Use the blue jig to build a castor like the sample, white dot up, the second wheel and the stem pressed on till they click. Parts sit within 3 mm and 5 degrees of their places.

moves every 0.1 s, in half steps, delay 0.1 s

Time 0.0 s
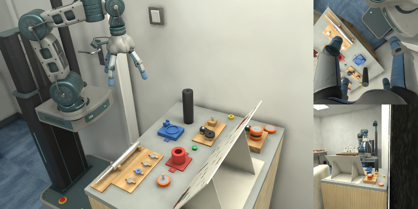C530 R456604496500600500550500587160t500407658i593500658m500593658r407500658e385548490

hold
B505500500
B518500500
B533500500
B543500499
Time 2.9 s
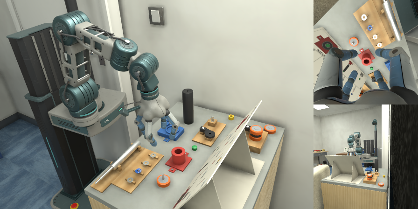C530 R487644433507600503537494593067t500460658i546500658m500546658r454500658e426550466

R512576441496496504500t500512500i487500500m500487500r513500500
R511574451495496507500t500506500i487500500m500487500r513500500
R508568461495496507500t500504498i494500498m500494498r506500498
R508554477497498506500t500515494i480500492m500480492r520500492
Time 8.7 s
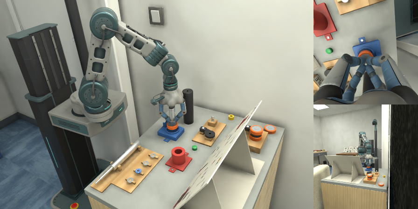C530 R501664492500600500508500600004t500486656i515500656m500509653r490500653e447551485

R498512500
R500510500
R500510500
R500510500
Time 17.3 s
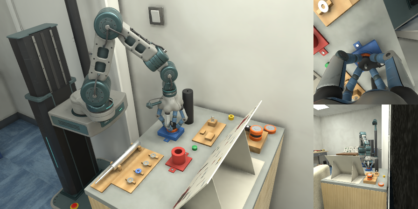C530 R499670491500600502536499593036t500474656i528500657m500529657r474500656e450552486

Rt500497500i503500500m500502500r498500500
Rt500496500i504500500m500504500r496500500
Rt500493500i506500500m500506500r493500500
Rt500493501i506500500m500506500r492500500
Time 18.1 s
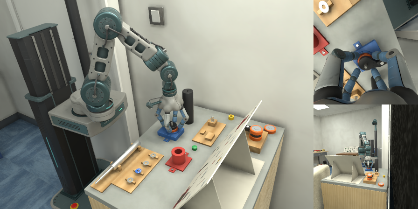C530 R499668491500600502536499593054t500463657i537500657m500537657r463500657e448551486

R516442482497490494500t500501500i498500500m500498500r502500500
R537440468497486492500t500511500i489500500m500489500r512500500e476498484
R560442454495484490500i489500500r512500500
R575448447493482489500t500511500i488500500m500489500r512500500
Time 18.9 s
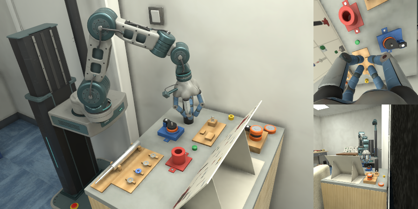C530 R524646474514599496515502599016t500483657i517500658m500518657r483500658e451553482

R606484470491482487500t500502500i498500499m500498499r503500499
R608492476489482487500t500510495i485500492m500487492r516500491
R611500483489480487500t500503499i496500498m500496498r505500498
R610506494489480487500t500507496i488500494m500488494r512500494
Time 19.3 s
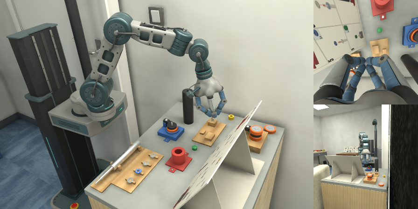C530 R547643468523597492501508600004t500488656i511500655m500511655r490500655e466559482

R610512497489482485500t500501500i498500500m500498500r502500500
R611518505489482485500i499500500m500499500r501500499
R610522514487482487500
R607530522487482487500t500499501i501500501m500501501r499500501
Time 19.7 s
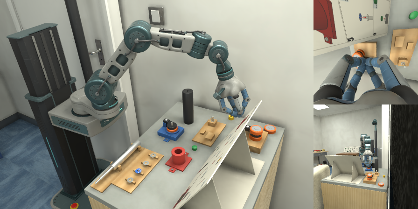C530 R571646468532594489488516598006t500488657i511500656m500512656r489500656e482570485

R603536528487484487500t500501499i498500499m500498499r503500499
R600542533487484487500t500502499
R596548539487484487500t500500501i501500501m500500501r499500501
R587554544487484487500t500500501r498500501
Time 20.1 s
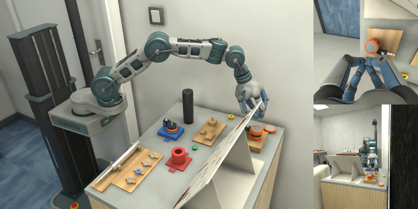C530 R592654473541590485477526594006t500487657i512500656m500513656r489500657e497585493

R576558543487484489500
R556554535487488491500
R534544523491490491500
R515526511495494492500
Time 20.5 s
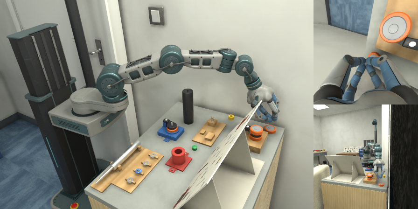C530 R606665481547586482469535588007t500487658i513500658m500513658r487500658e505598500

R504510504498498496500
hold
hold
hold
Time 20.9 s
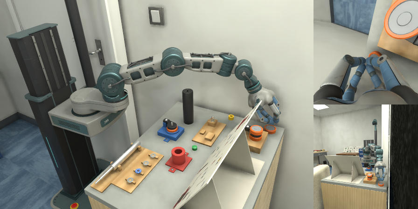C530 R608667482550585482468538587007t500487658i513500658m500513658r487500658e505599500

R500508502
R499516506
R498522504
R500522502
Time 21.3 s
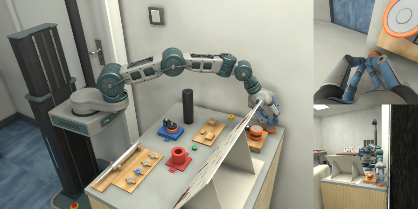C530 R607669483550585482468537587007t500487658i513500658m500513658r487500658e505600500

R500522500
R500518502
R500510500
R500504500
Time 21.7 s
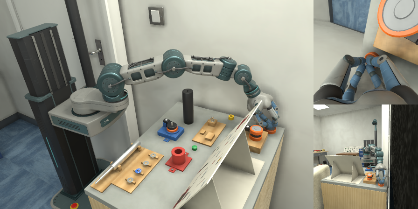C530 R608673483550585482468538587007t500487658i513500658m500513658r487500658e505601501

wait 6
R498504500
R494504503
R488504505m500501500
R483504510i501500500
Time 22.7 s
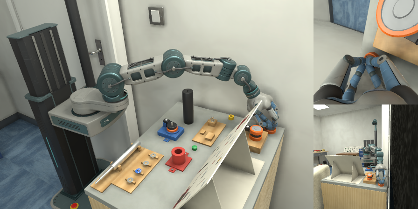C530 R607674483550585482469538587006t500487658i512500657m500512657r487500658e505600500

R477504514
R474504519
R468504521500500502500
R464504524i502500501
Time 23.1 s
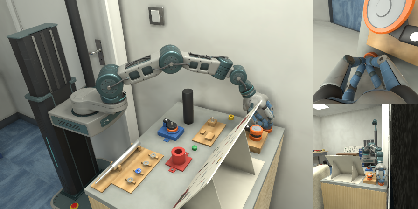C530 R602674486550584481469538587006t500487658i512500657m500512657r487500658e501593501

R460504524m500502501
R460504526
R458504526
R458504524
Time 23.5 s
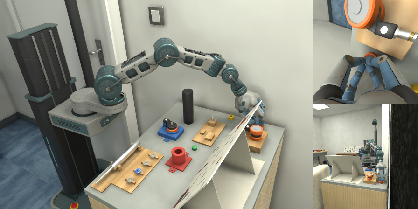C530 R594674491550584481469538587006t500487658i512500657m500512657r487500658e497586502

R456504522
R456504520
R456504520
R459504516i503500502m500503502
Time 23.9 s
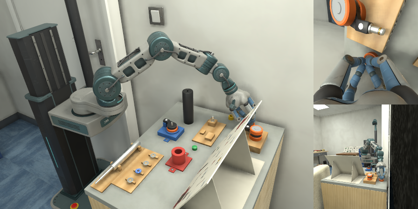C530 R585674496550584481469538587006t500487658i512500657m500512657r487500658e491580503

R463504514
R465504507
R468506505m500503501
R472506501
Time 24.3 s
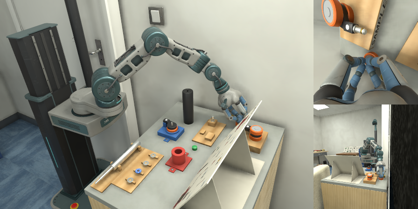C530 R578673498550584481469538587006t500487658i512500657m500512657r487500658e487576503

R478504498
R482504498
R488504497
R490504497i504500502
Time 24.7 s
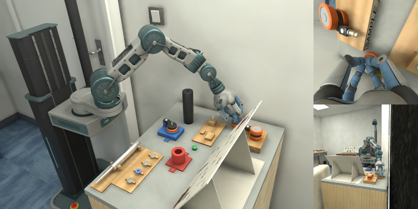C530 R574674498550585482469538587007t500487658i512500657m500513657r487500658e485574503

Ri504500501
hold
hold
R500490498499492510500t500494500i510500501m500509501r495500500
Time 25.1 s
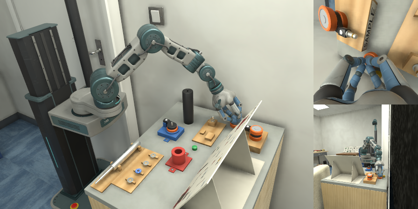C530 R573673498550585482468538587007t500487658i513500657m500513657r487500658e485574503

R500480498498484520500i511500501m500510501
R504478498499476532500t500484500i519500500m500518500r483500500
R504484498500468540500t500475500i523500499m500524499r474500500
R506494497502464542500m500519499
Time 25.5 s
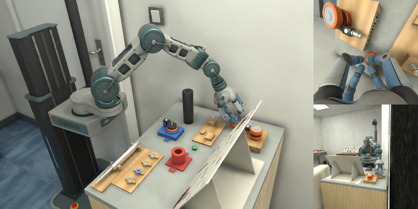C530 R573670497537592486451531581034t500474658i528500658m500527658r476500658e488575500

R504500498504462542500
R504504498506464538500i504500500m500504500
R504506498507470531500i501500500
R502508498506476526500
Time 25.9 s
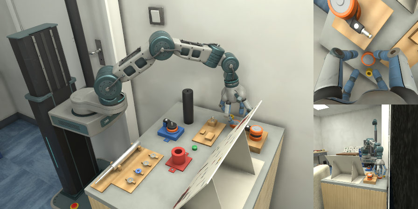C530 R573670497511599496425511565065t500458658i543500657m500542657r458500658e498585499

R502508500506482520500
R500506500505490510500
R500502500502496504500
hold
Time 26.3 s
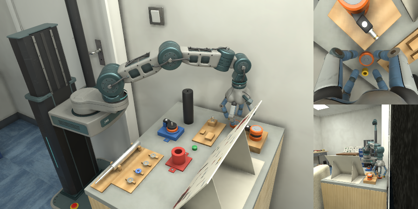C530 R573672497499600500417499556066t500458658i543500657m500542657r458500658e503592499

hold
hold
hold
R498514500500500498500
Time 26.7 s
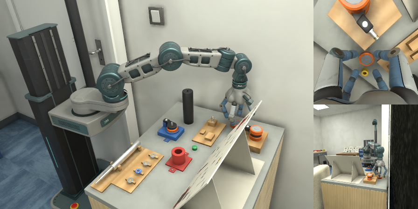C530 R573672497499600500417499556066t500458658i543500657m500542658r458500658e503592499

R496526500500500496500
R496532498
R498528500t500507500i494500500m500494500r507500500
R500520500t500513500i488500500m500488500r513500500
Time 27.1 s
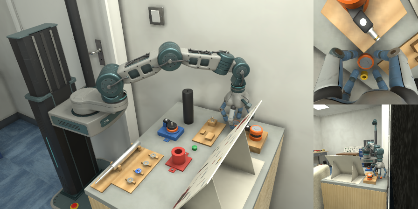C530 R572678497501600500417501556063t500459658i541500657m500541658r459500658e502593499

R500508500t500512500i488500500m500488500r513500500
Rt500506500i495500500m500495500r506500500
Rt500502499r502500499
Rt500513495i482500493m500481492r519500492
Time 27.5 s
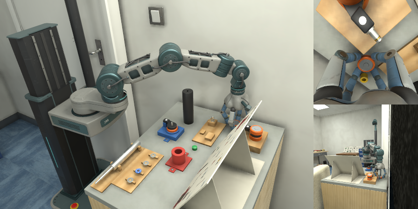C530 R572679497501600500417501556046t500469658i534500658m500534658r468500658e503593499

Rt500523489i467500483m500466482r533500482
Rt500527486i461500477m500459476r539500477
R500500500
R500496500t500528484i458500474m500457473r542500473
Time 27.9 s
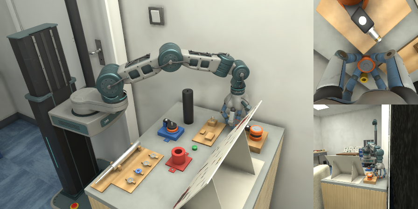C530 R572679497501600500417501556041t500471657i531500657m500532657r470500657e503593499

R498480498500502500500t500529484i457500473m500455472r543500472
R493456493500506502500i456500472m500455471r544500471
R486430479500514502500t500529484i456500471m500454470
R475414466500522500500
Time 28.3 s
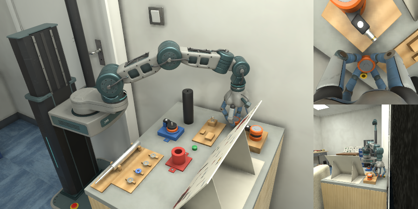C530 R571670495500600500420500560041t500471656i531500657m500532657r471500657e501588498

R457416452500532500500
R440428441500538502500
R426446439500542502500
R414458442500544502500
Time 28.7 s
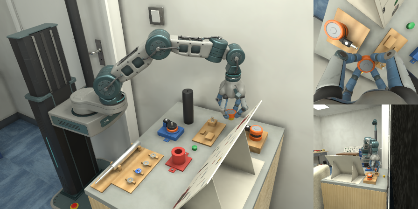C530 R559655484501600500439501579041t500471656i531500657m500532657r471500657e489573491

R405470449500546502500
R398480462500548502500
R393488478502550502500
R391496492502550502500
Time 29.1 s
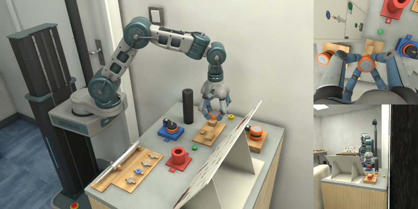C530 R538650475501600500470500595041t500471656i531500657m500532657r471500657e471559485

R390504506500548502500
R391508520500548502500
R395514536500548504500
R402522548500548504500
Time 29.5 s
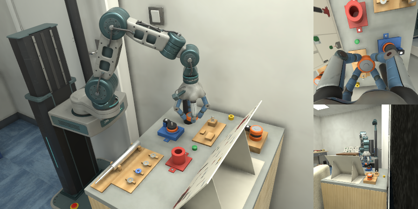C530 R515651479501600500506500600041t500471656i531500657m500532657r471500657e452551486

R417528552500544502500
R433532551502538502500
R455532536502528502500
R476530520500518502500
